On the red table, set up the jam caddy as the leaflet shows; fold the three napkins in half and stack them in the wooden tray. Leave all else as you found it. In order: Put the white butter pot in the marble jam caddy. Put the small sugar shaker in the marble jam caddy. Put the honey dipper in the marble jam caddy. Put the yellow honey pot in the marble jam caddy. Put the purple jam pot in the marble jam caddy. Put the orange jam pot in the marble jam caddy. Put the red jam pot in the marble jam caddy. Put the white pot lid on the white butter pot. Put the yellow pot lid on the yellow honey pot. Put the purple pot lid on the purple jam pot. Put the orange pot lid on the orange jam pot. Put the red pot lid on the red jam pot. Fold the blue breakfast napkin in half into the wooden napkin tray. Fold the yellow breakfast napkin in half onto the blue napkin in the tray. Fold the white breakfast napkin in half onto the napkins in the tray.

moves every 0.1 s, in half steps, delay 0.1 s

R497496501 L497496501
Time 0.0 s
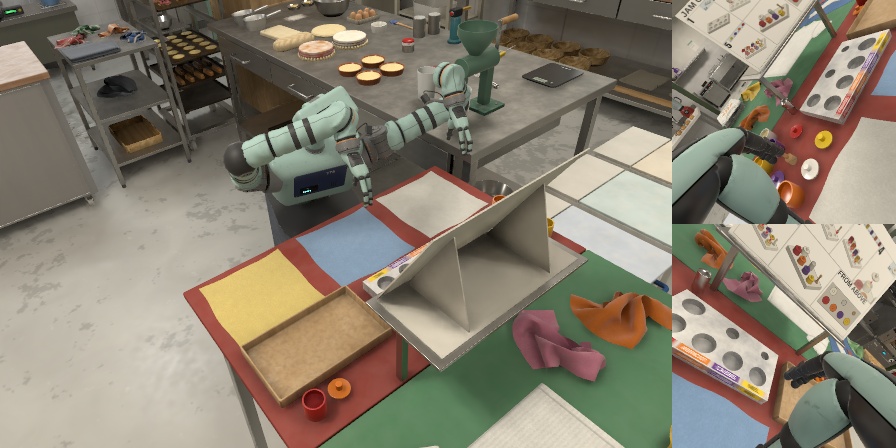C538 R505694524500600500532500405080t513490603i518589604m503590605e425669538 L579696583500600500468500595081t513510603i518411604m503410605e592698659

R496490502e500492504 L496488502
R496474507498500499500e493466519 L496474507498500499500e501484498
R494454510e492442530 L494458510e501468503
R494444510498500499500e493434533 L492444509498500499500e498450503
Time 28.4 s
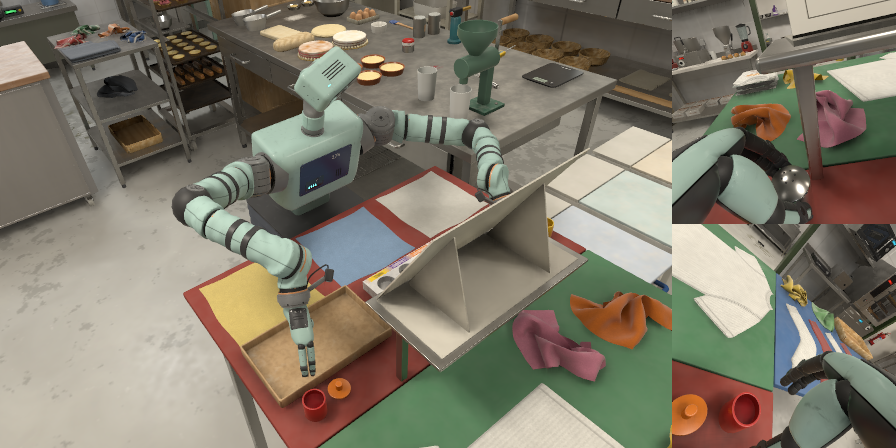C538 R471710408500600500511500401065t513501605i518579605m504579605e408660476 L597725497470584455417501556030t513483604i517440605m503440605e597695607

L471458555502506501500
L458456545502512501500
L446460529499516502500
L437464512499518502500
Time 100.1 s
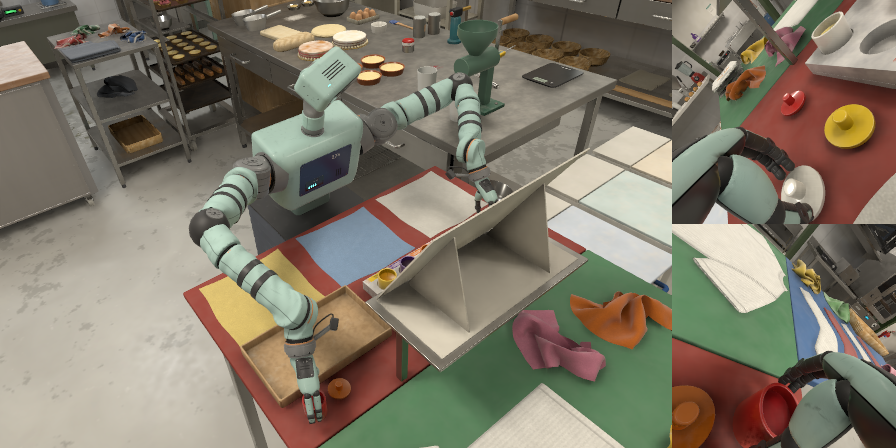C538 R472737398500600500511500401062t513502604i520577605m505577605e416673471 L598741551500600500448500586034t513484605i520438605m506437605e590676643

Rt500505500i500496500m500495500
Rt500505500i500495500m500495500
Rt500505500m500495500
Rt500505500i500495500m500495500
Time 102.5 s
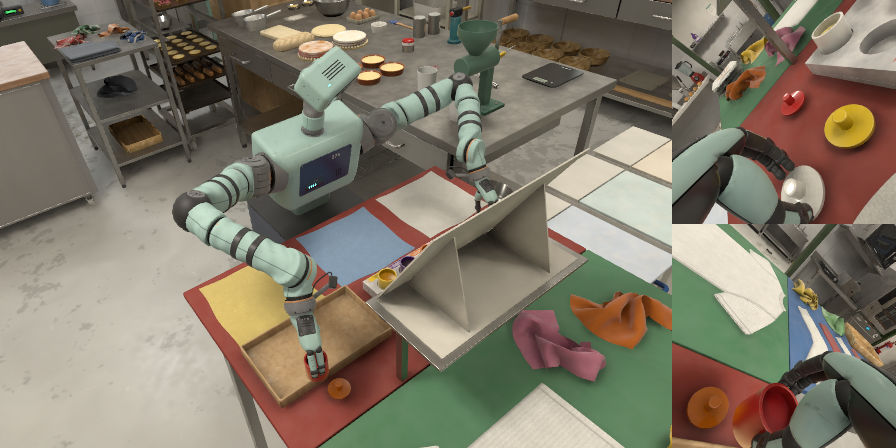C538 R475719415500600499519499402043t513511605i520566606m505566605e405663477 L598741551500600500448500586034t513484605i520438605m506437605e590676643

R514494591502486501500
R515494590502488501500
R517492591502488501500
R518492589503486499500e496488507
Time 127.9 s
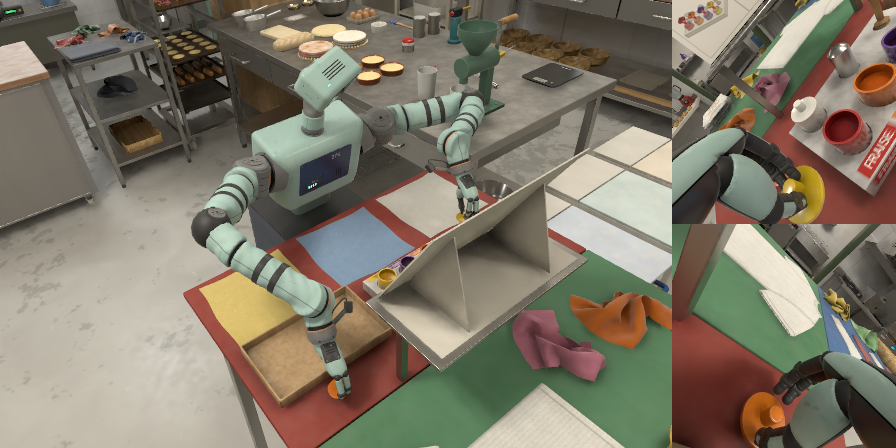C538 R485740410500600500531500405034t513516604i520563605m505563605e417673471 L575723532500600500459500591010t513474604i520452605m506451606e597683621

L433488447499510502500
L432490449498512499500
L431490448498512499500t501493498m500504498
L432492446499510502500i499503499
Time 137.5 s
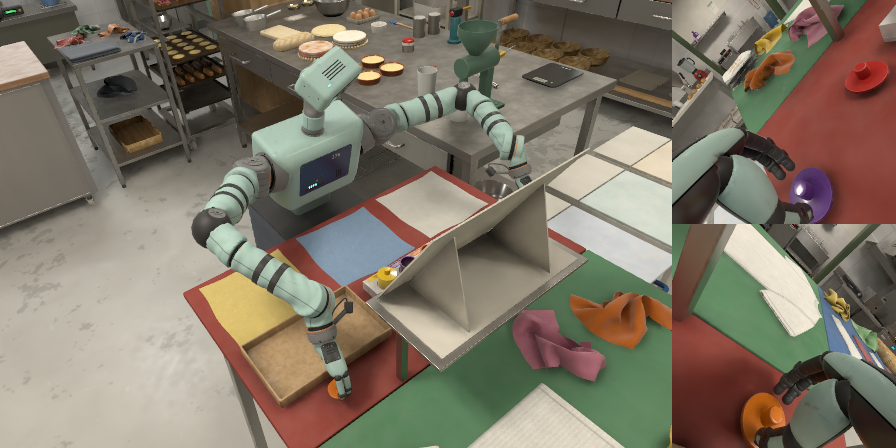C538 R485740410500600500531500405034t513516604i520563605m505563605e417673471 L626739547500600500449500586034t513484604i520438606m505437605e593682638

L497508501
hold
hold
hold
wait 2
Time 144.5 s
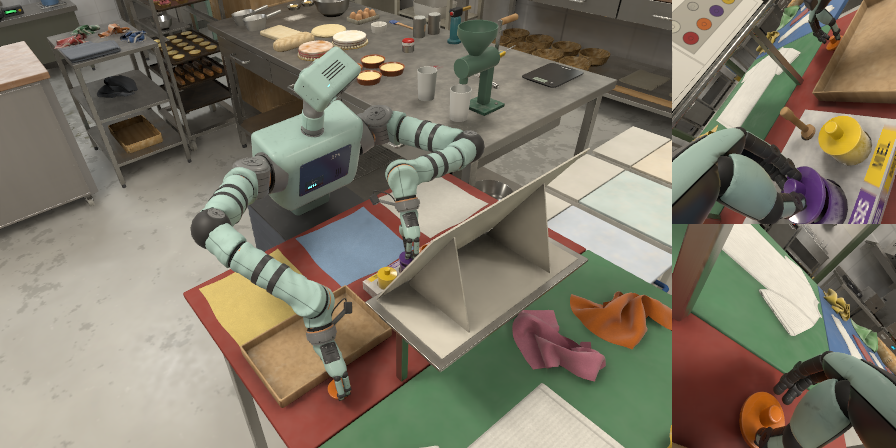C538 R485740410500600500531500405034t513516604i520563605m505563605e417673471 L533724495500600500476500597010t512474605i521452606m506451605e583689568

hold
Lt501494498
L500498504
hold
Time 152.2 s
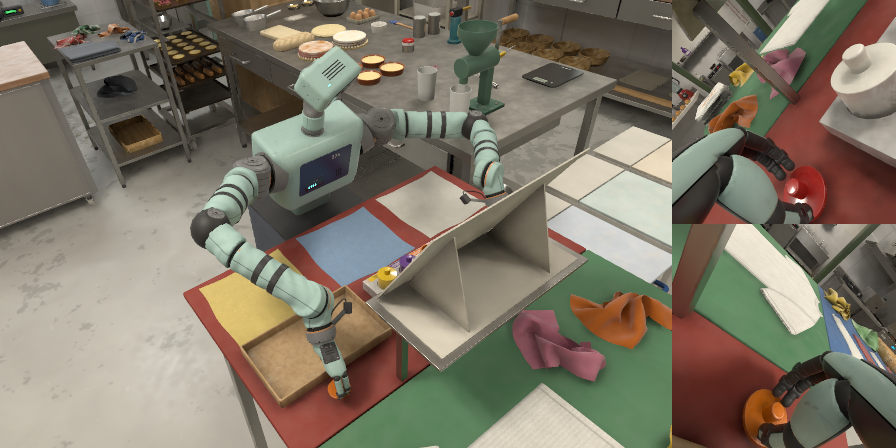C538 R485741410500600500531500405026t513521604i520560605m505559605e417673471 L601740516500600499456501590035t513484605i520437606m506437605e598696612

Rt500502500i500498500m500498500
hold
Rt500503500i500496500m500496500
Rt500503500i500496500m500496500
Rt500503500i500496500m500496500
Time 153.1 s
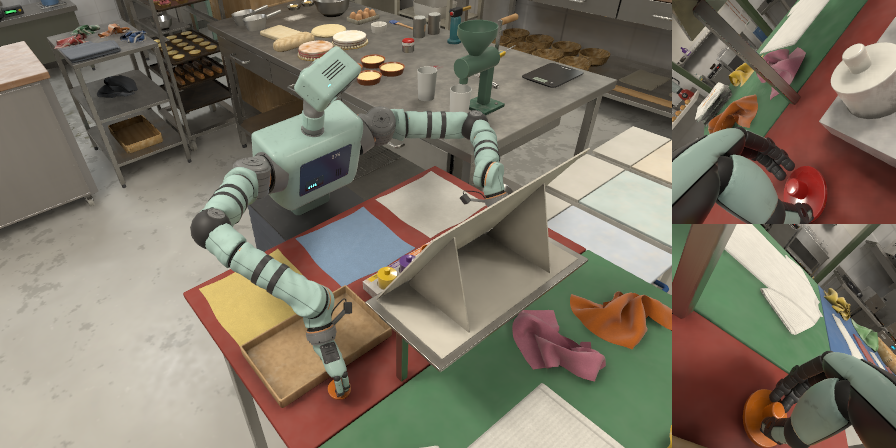C538 R485741410500600500531500405012t513526604i520551605m505551605e417673471 L601740516500600499456501590035t513484605i520437606m506437605e598696612

Rt500499500i500495500m500496500
Rt500501500i500499500m500499500
Rt500505498i499499499m500499499
Rt501510497i499498498m500498498
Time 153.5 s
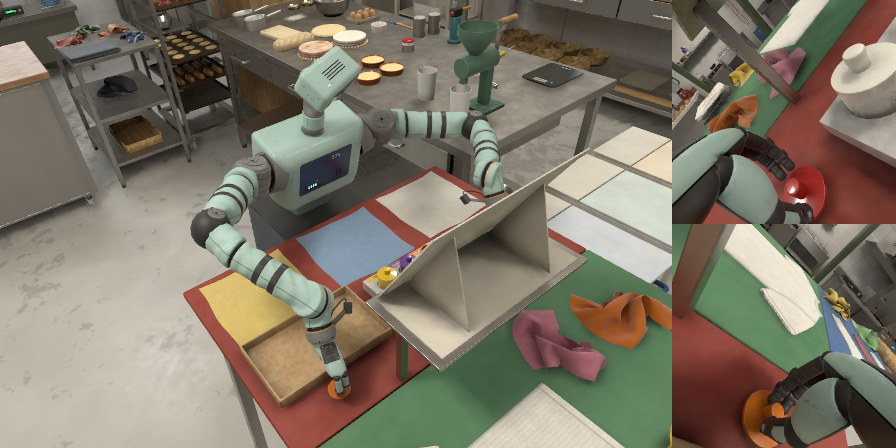C538 R485741410500600500531500405010t513526604i520549605m505550605e417673471 L601740516500600499456501590035t513484605i520437606m506437605e598696612

hold
Ri499496499m500496499
Rt500507498m500496499
hold
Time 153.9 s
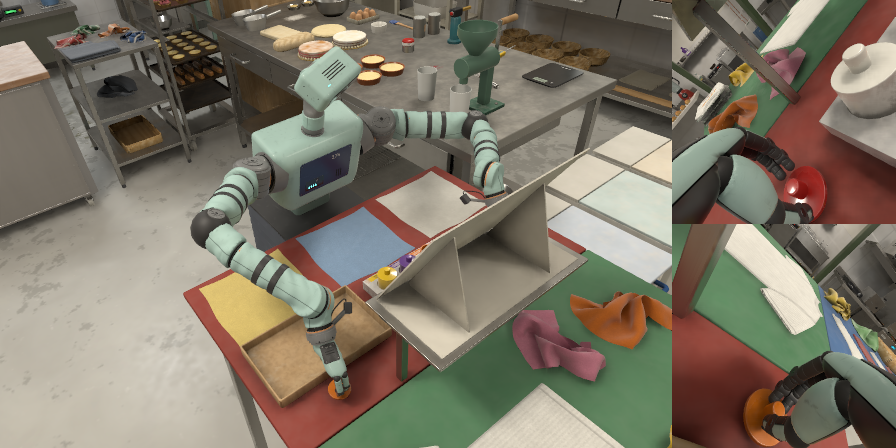C538 R485741410500600500531500405009t513528604i520550605m505550605e417673471 L601740516500600499456501590035t513484605i520437606m506437605e598696612

hold
R499480502
R498462503
R498448508
R498438515
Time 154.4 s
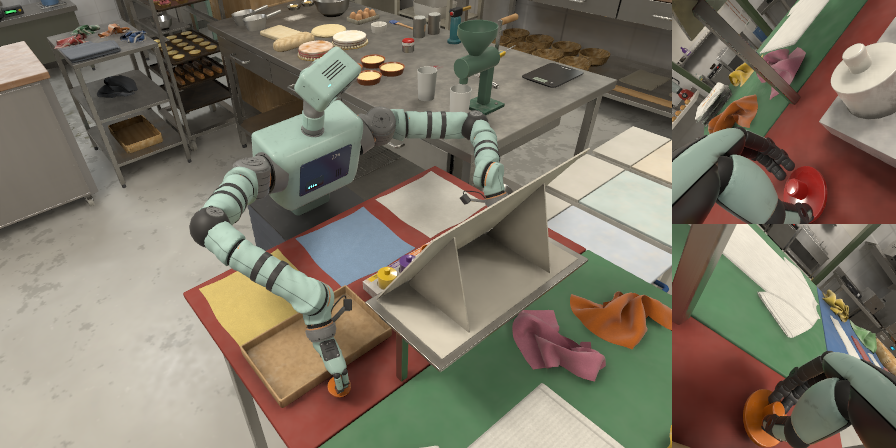C538 R485736410500600500531500405009t513528604i520550605m505550605e416670472 L601740516500600499456501590035t513484605i520437606m506437605e598696612

R496446542499496502500
R494460570499492502500
R492470586500492500500
R492478590502492501500
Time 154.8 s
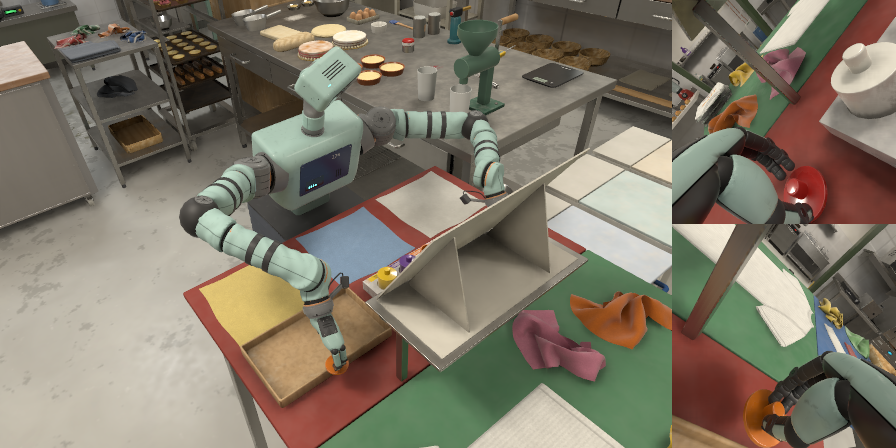C538 R484726421500600499535499406009t513528604i520550605m505550605e408664475 L601740516500600499456501590035t513484605i520437606m506437605e598696612

R493480591502492501500
R498480591502492501500
R505482591502492501500
R512484590502490501500
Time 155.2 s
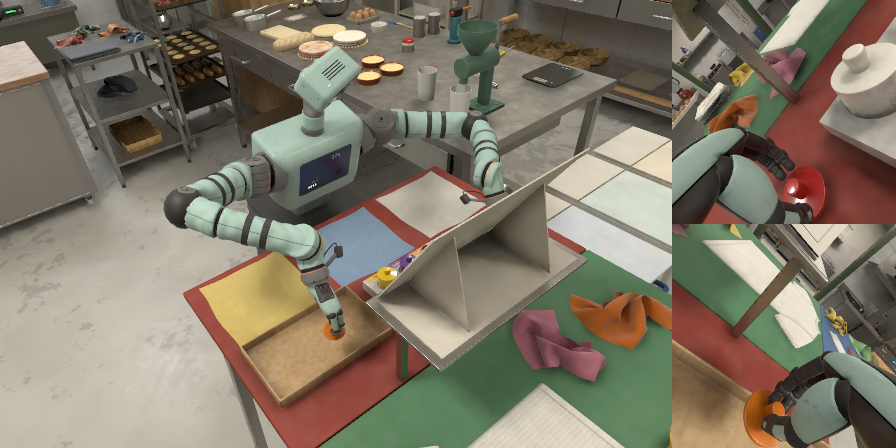C538 R484722441500600499540499408009t513528604i520550605m505550605e402661478 L601740516500600499456501590035t513484605i520437606m506437605e598696612

R523484587502488501500
R532486584502486501500
R542488580503486499500e540480495
R548488576503486499500
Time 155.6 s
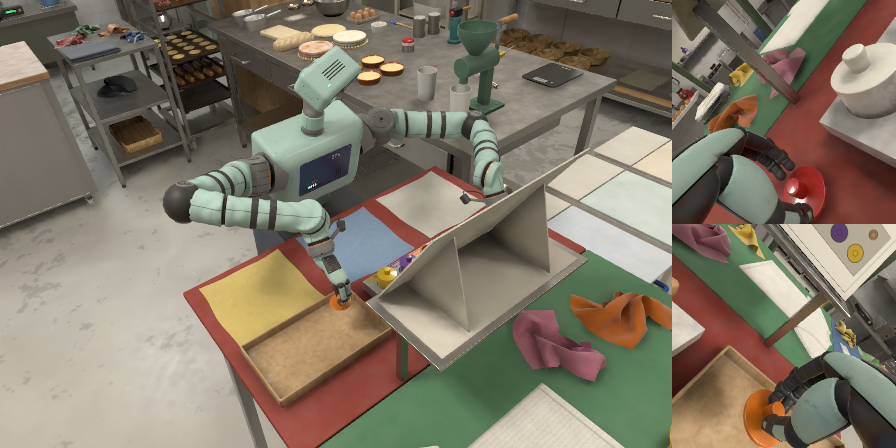C538 R490719460500600499549499413009t513528604i520550605m505550605e406658478 L601740516500600499456501590035t513484605i520437606m506437605e598696612

R554490571502484501500
R559492569500484500500
R560490567500486500500
R561490566503486499500
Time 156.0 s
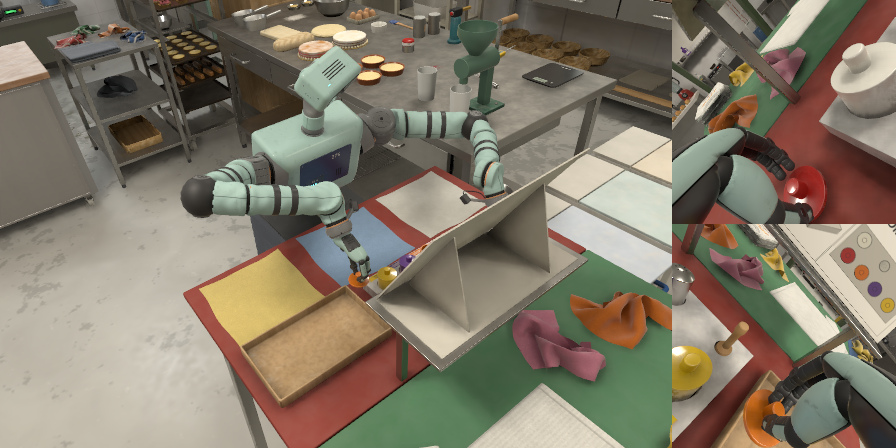C538 R503717475499600499558500419009t513528604i520550605m505550605e421654477 L601740516500600500456501590035t513484605i520437606m506437605e598696612

R562492564501484498500
R564494560501486498500
R569496556501488498500
R572496551501488498500
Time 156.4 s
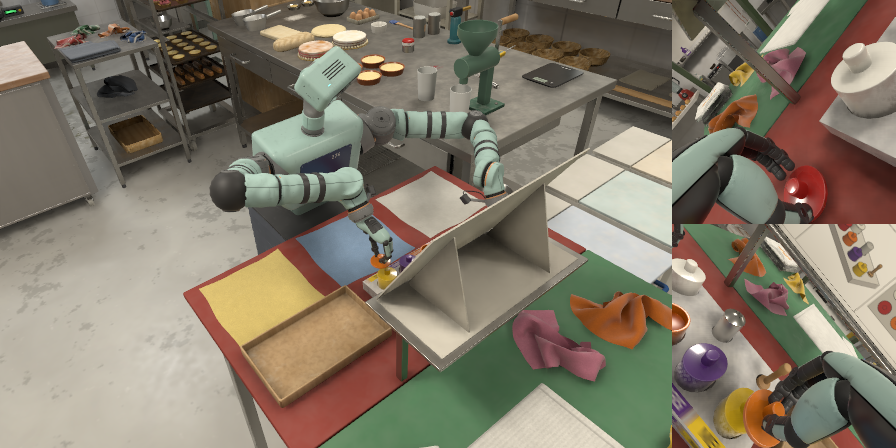C538 R518717489499600500567500425009t513528604i520550605m505550605e438652478 L601740516500600499456501590035t513484605i520437606m506437605e598696612

R574496548500488500500
R575498546500488500500
R572498547499488497500
R572500544499488497500
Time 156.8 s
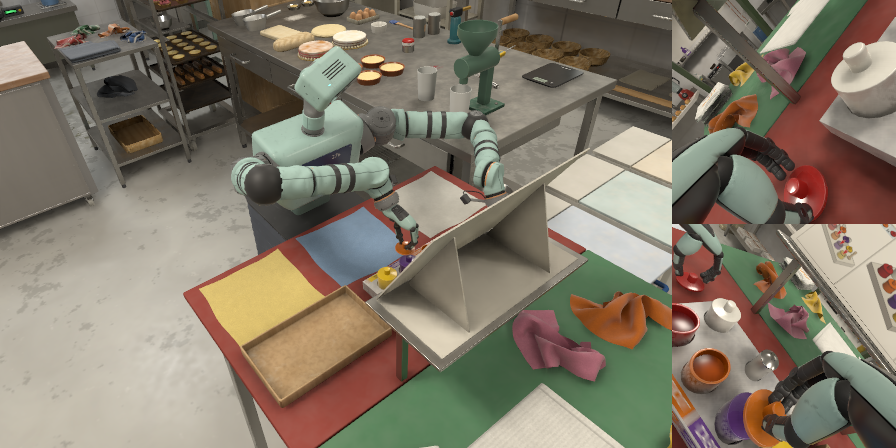C538 R535717500498600500573501432009t513528604i520550605m505550605e456653483 L601740516500600499456501590035t513484605i520437606m506437605e598696612

R561506538501490498500
R546512529501492498500
R526520515
R507528504
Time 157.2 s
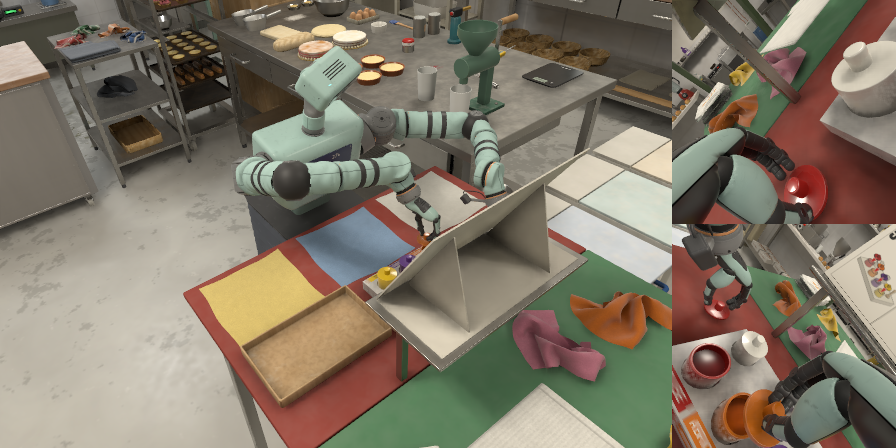C538 R548719507498600500578501437009t513528604i520550605m505550605e467656487 L601740517500600499456501590035t513484605i520437606m506437605e598696612

R498524499
R496516500499500497500
R497506501
R497500501
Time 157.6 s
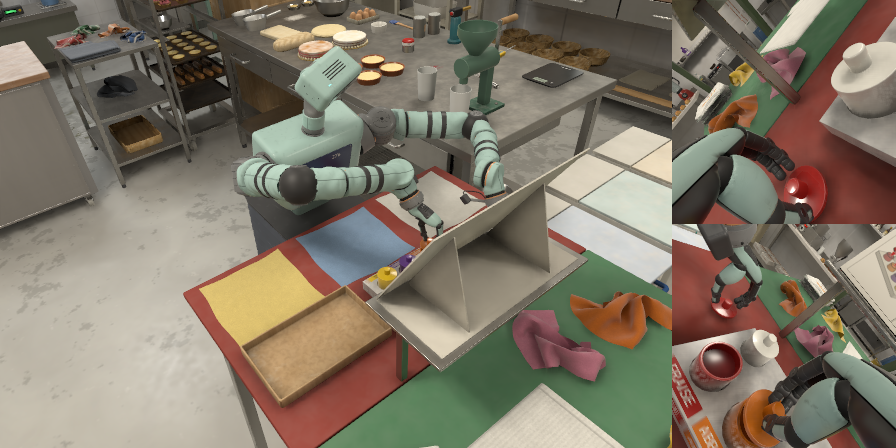C538 R549725507500600499578500437009t513528604i520550605m505550605e468659487 L601740516500600499456501590035t513484605i520437606m506437605e598696612

hold
hold
hold
Rt499506499m499495498
R496496500
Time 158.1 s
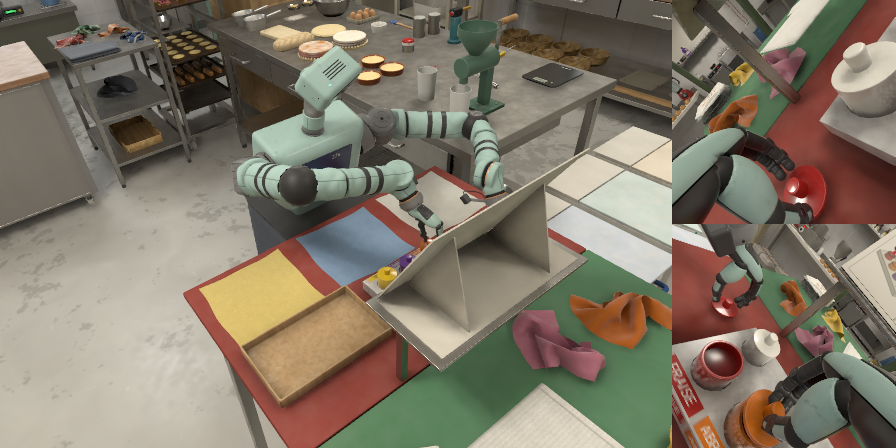C538 R549725507500600499578500437009t513528604i520550605m505550605e467659487 L601740516500600499456501590035t513484605i520437606m506437605e598696612

hold
hold
hold
R498498499
R499502497
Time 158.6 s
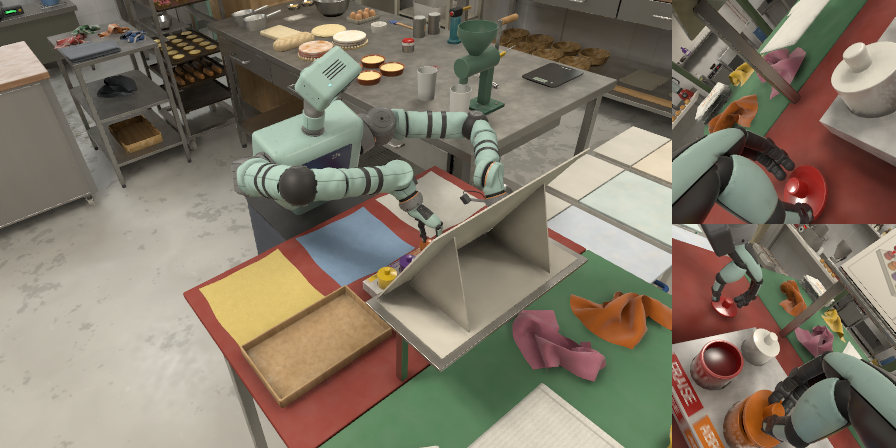C538 R548725507500600499578500437009t512527605i519549605m504549605e467659487 L601740516500600499456501590035t513484605i520437606m506437605e598696612

R498504499
R497502501503500499500
R497502501t500508498i500498499m500497498
R497504501
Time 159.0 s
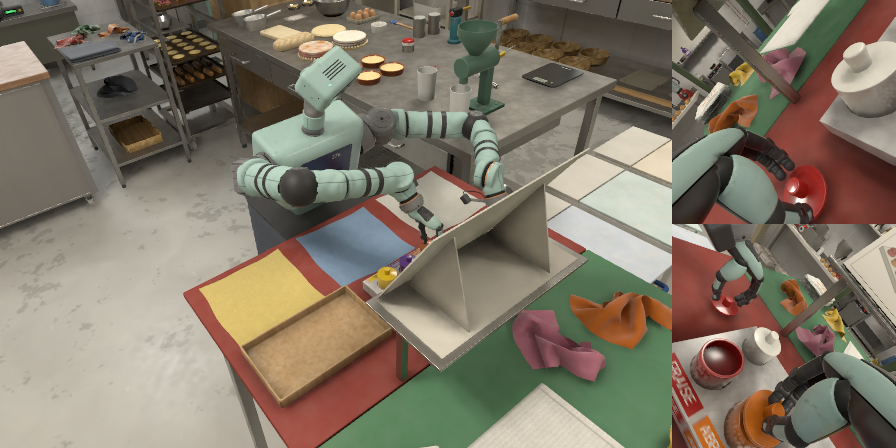C538 R549726507500600501578500437009t512527605i520549605m504549605e467660486 L601740516500600499456501590035t513484605i520437606m506437605e598696612

R497504501
R497502501
R497502501
R497502501
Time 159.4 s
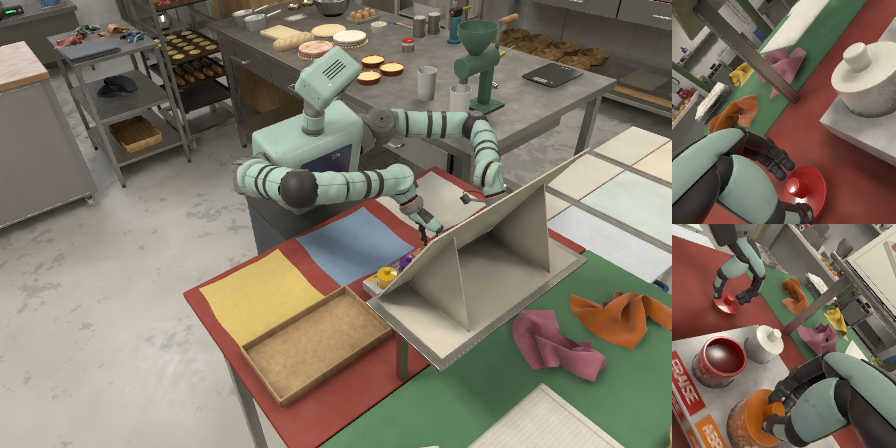C538 R549728507500600501578501437009t513528604i520550605m504550605e468661486 L601740516500600499456501590035t513484605i520437606m506437605e598696612

R497500501
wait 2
R497500501t500503499i500498499m500498499
Rt501500500i500500501m500499500
Rt500499500i500501500m500501500
Rt500498500i500502500m500502500
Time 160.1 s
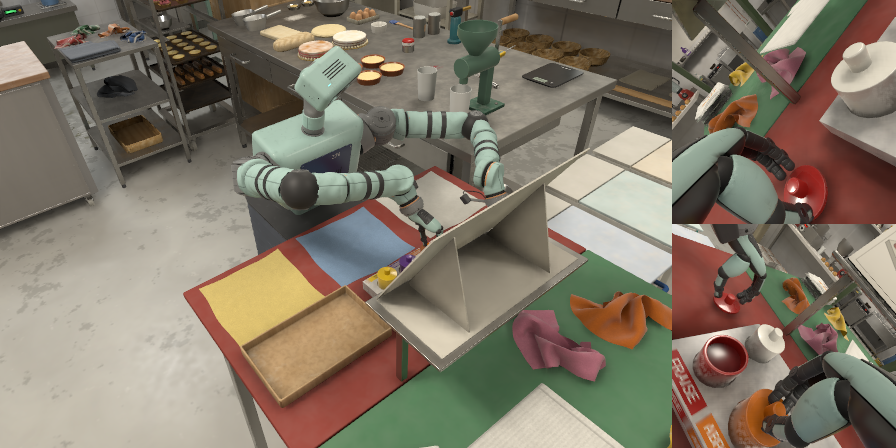C538 R549728507500600501578500437010t513527605i520550606m504550605e468661486 L601740516500600499456501590035t513484605i520437606m506437605e598696612

Rt500498500i500503500m500503500
Rt500497500i500503500m500503500
Rt500492500i500508500m500508500
Rt500491500i500509500m500509500
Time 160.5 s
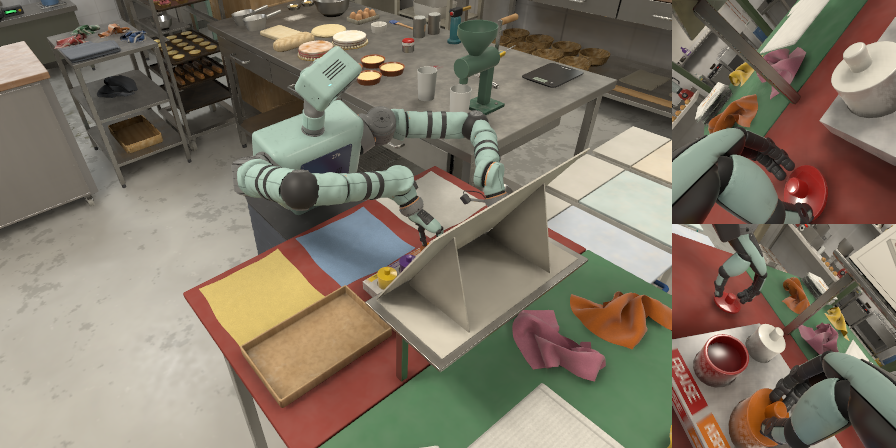C538 R549728507500600501578501437019t512523605i520555605m505555605e468661486 L601740516500600499456501590035t513484605i520437606m506437605e598696612

Ri500508500m501508500
hold
hold
hold
hold
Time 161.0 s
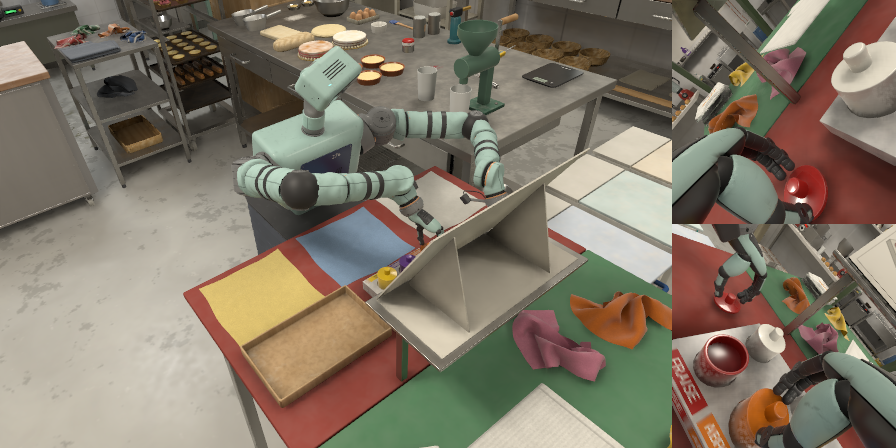C538 R549728507500600501578500437033t512516605i520563605m505563605e468661486 L601740516500600499456501590035t513484605i520437606m506437605e598696612

hold
R496484500
R496468500
R491456499
R480454498500502500500
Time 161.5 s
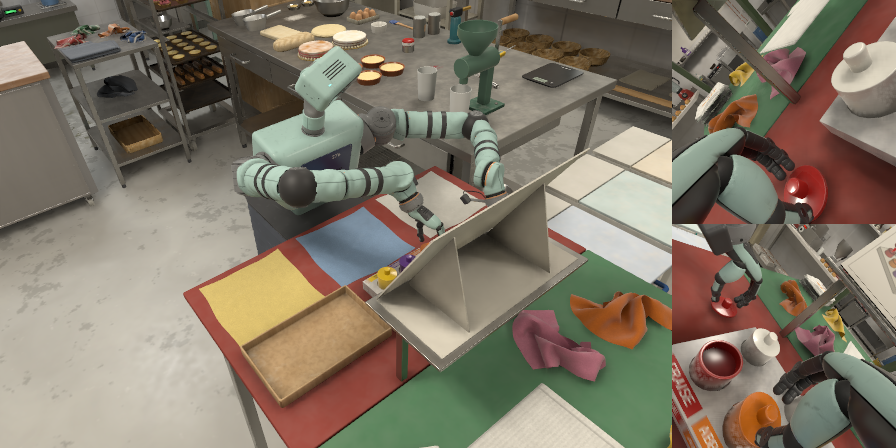C538 R548723507500600501578500437033t512516605i520563605m505563605e466658486 L601740516500600499456501590035t513484605i520437606m506437605e598696612

R455466494498508499500
R433482491497512501500
R424490488499512502500
R421494484502514501500
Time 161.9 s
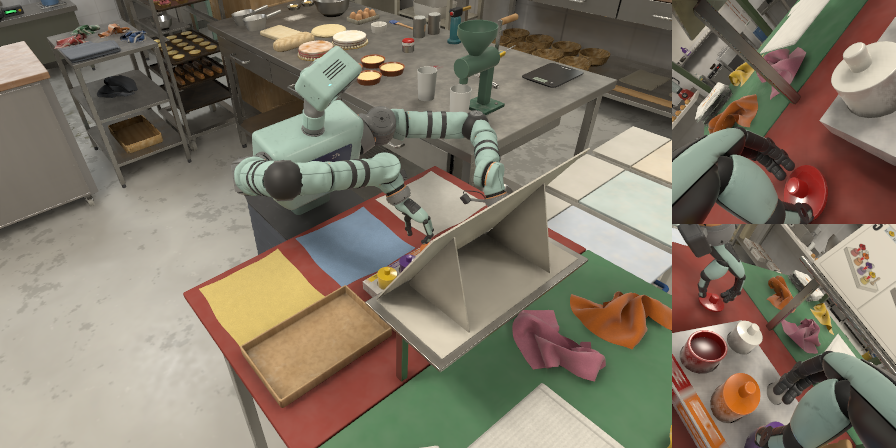C538 R536718505500600499573499432033t512516605i520563605m505563605e456652484 L601740516500600499456501590035t513484605i520437606m506437605e598696612

R423494481500514500500
R426496476499512502500
R428498469501512503500
R430500466501512503500
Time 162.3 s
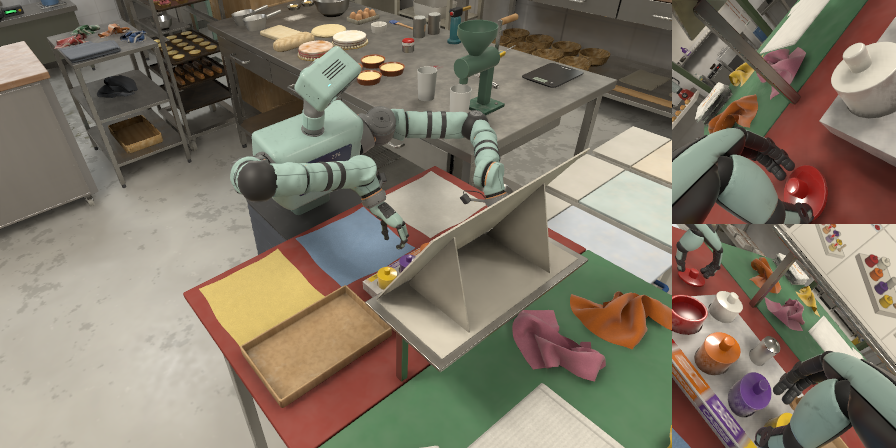C538 R520717499501600500566499425033t512516605i520563605m505563605e442650480 L601740517500600499456501590035t513484605i520437606m506437605e598696612

R439500469499510502500
R449500473499508502500
R460500477500508500500
R471500483500506500500
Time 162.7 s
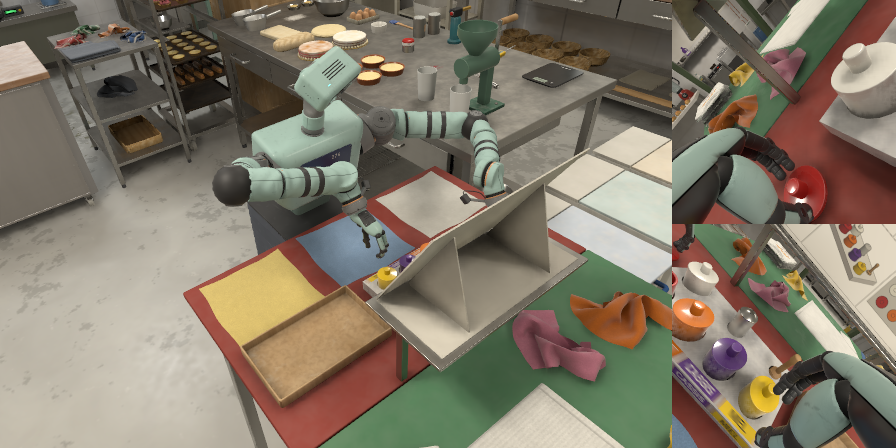C538 R508718493501600500561499421033t512516605i520563605m505563605e431651478 L601740516500600499456501590035t513484605i520437606m506437605e598696612

R478498490
R483498493499502502500
hold
hold
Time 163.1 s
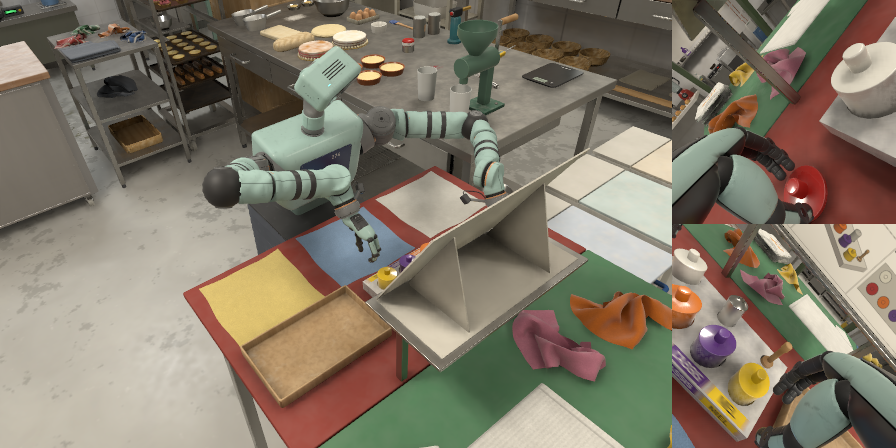C538 R505718491500600499559499419033t512516605i520563605m505563605e427651478 L601740516500600499456501590035t513484605i520437606m506437605e598696612

hold
R497496501
L497498501t500499500i500501500
L497502501502502501500t500495499i500503499m500502499
L497504498t500498500i500502500m500502500
L498502499t500496500i500502500m500502500
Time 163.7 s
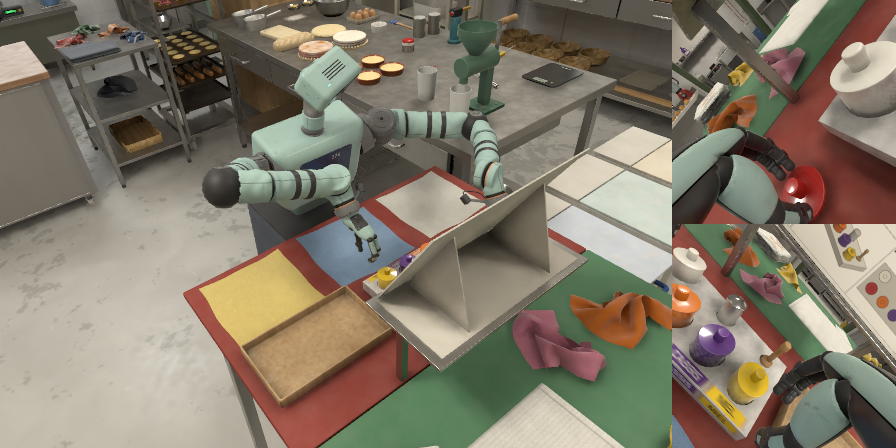C538 R505718491500600499559499419033t512516605i520563605m505563605e427651478 L601741516500600500456500590031t513482604i520439605m505438605e597696612

Lt501493499i500504499m500503499
Lt500501500i500501500m500501500
L497496501t499500500i500502500m500502500
Lt500499500i500500501m500500501
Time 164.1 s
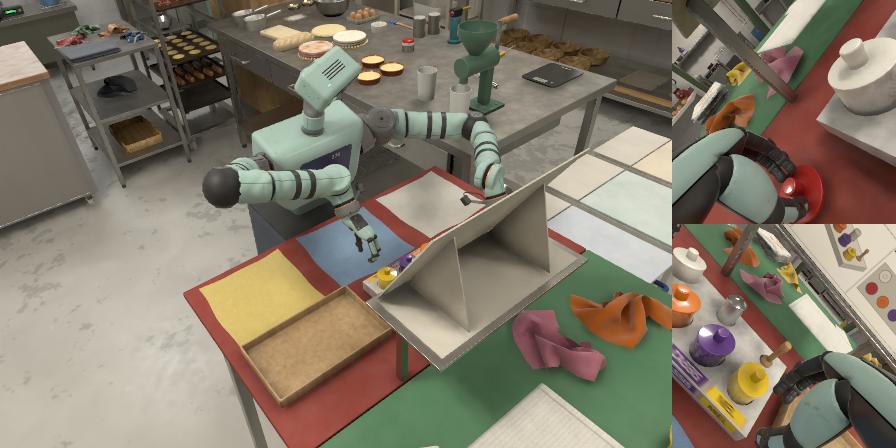C538 R505718491500600499559499419033t512516605i520563605m505563605e427651478 L601741516500600500456500590026t513479604i520441605m505441605e597696612

Lt500494499i500503500m500502500
Lt500499500i500501500m500501500
Lt500497499i500503499m500503499
Lt500498501i500505500m500504500
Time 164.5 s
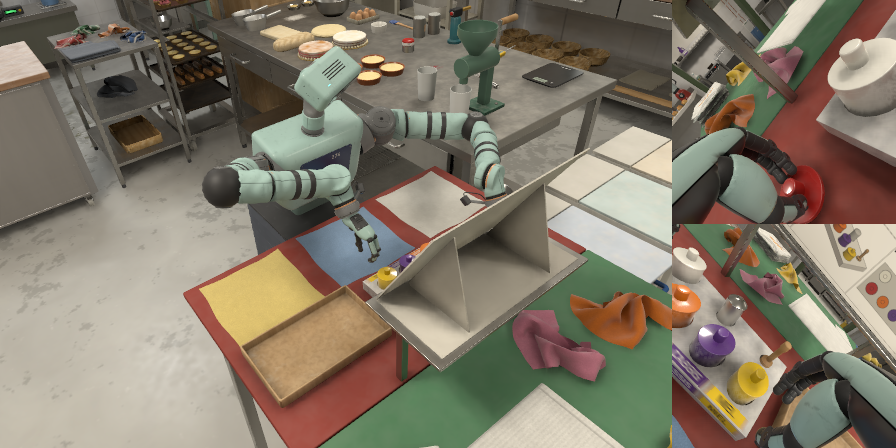C538 R505718491500600499559499419033t512516605i520563605m505563605e427651478 L601741516500600500456500590021t513476604i520443605m505442605e597696611

Lm500504500
Li500504501m500504501
Lt500496500i500505500m500504500
Lt500495500i500506500m500505500
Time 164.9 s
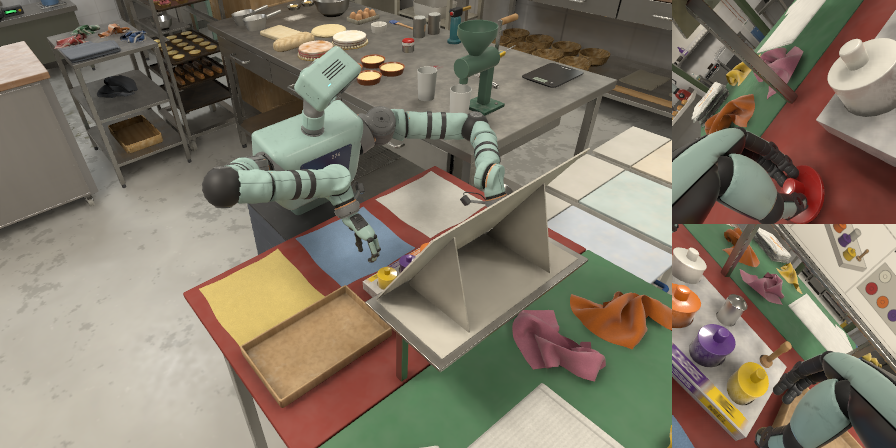C538 R505718491500600499559499419033t512516605i520563605m505563605e427651478 L601741516500600500456500590014t513474605i520449606m505447605e597696612

Lt499500500i500507500m500505500
Lt500498499i500502499m500501499
Lt500493498i499503498m500502499
Lt501489497i499503498m500502498
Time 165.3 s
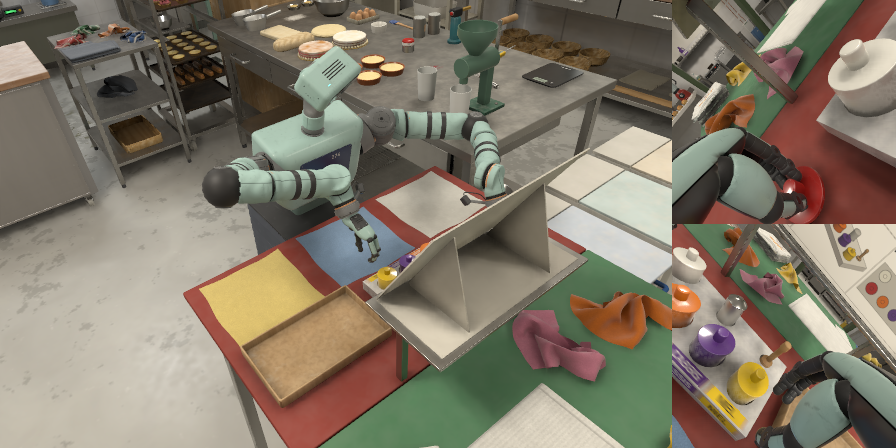C538 R505718491500600499559499419033t512516605i520563605m505563605e427651478 L601741516500600500456500590011t513473605i521452606m506449605e597696611

hold
Lm500504499
hold
Li499505499
hold
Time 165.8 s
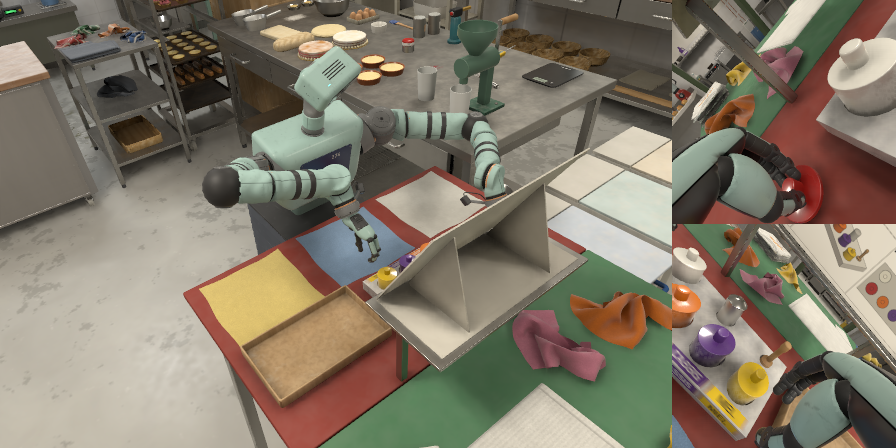C538 R505718491500600499559499419033t512516605i520563605m505563605e427651478 L601741516500600500456500590010t513472604i521451606m506449606e597696612

L497494501
L497484501
L497470501
L494456503
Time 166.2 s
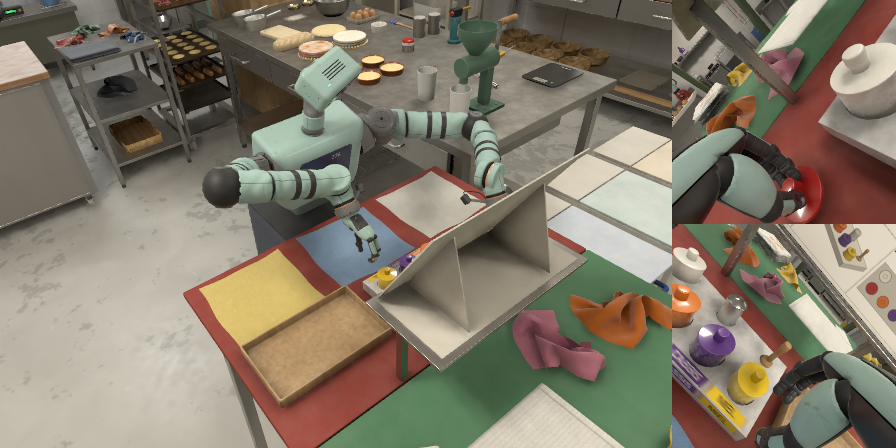C538 R505718491500600499559499419033t512516605i520563605m505563605e427651478 L601738516500600500456500590009t513472604i521452606m506449606e598695611

L487448506
L469450514
L451456525500502500500
L442462529500504500500
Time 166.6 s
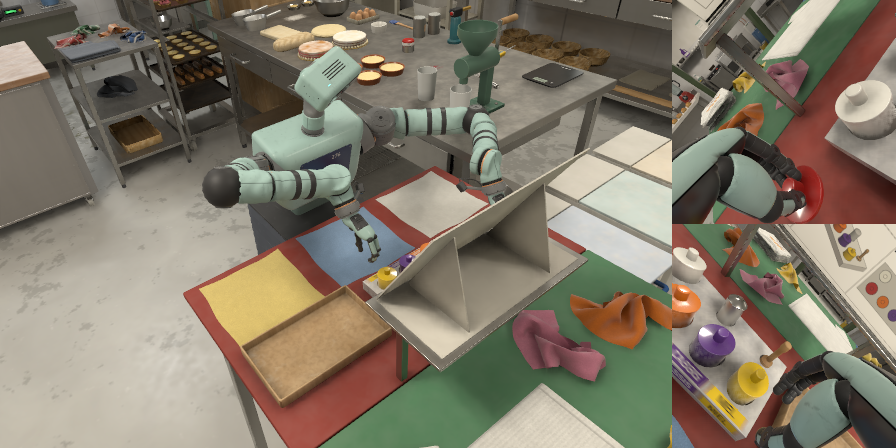C538 R505718491500600499559499419033t512516605i520563605m505563605e427651478 L594728519500600500457500590009t513472604i521452606m506449606e598689614

L438466527501504498500
L433470519
L429474510502502501500
L429482496
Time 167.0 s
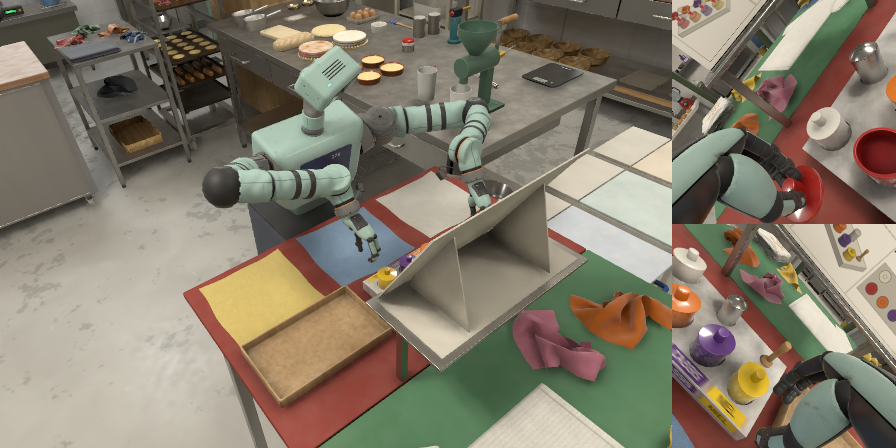C538 R505718491500600499559499419033t512516605i520563605m505563605e427651478 L580722523501600500459500591009t513472604i521452606m506449606e597685614

L430490485
L437494482t502492497m499505497
L447496483
L461502487499502502500
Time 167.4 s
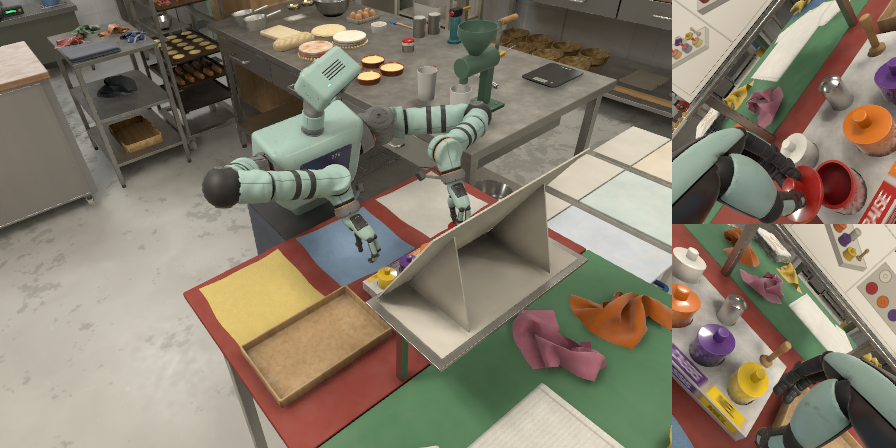C538 R505718491500600499559499419033t512516605i520563605m505563605e427651478 L567721520501600501459500591009t513472604i521452606m505450605e597685604

L475508492
L486510496
L494510499i498504498m500503499
L497506501
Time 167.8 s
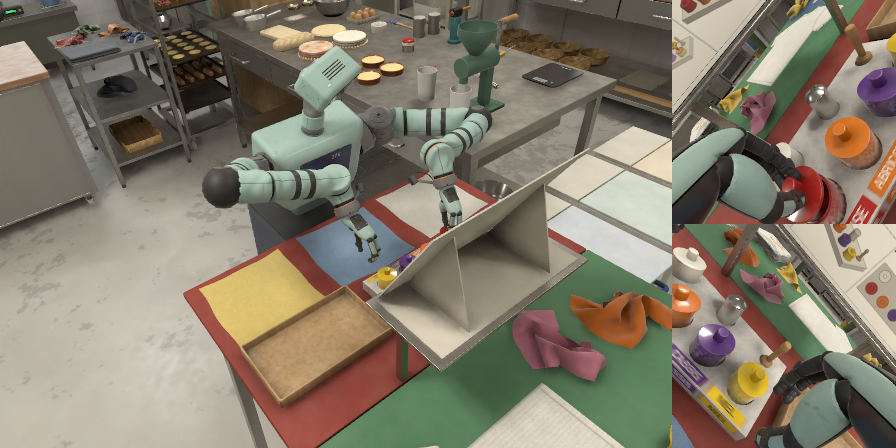C538 R505718491500600499559499419033t512516605i520563605m505563605e427651478 L564724518500600500460500591009t513472604i521452606m505450605e597686601

hold
hold
hold
L499500502
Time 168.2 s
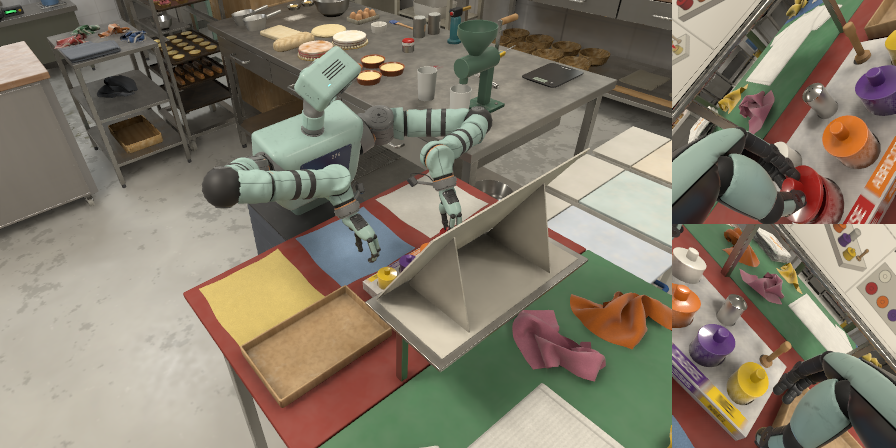C538 R505718491500600499559499419033t512516605i520563605m505563605e427651478 L563724518500600500460500592009t513472604i520451606m505450605e597687601

L499502502498498499500
L499504502
L499504502
L499504502
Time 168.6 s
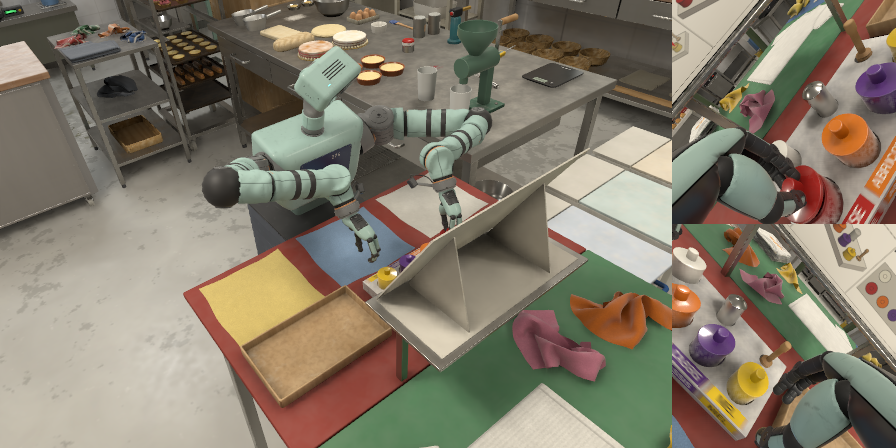C538 R505718491500600499559499419033t512516605i520563605m505563605e427651478 L564726518500600500459500591009t513472604i520451606m505450605e597688601

L499504502
L497502501
L497502501
L499504502
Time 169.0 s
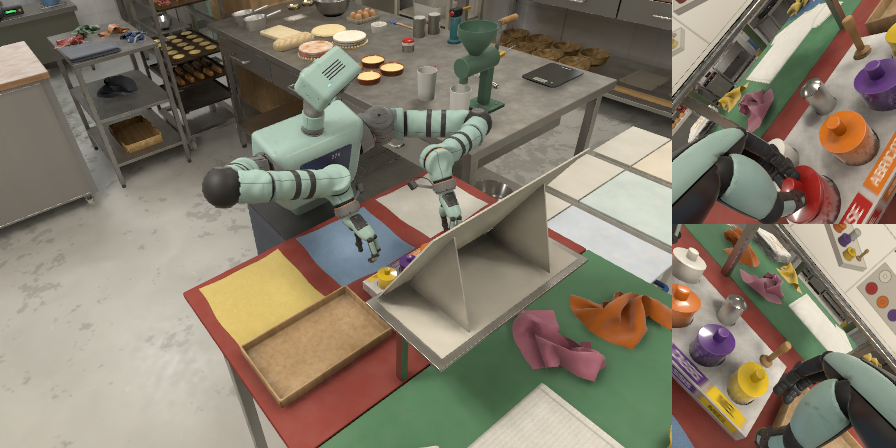C538 R505718491500600499559499419033t512516605i520563605m505563605e427651478 L564727518500600500459500591009t513472604i520451606m505450605e597688601

L499504502
Lt500492498i499505498
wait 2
Lt500496499i500502499m500502499
Lt501500500i500500501m500501500
Lt500501500i500499500m500499500
Lt500502500i500498500m500498500
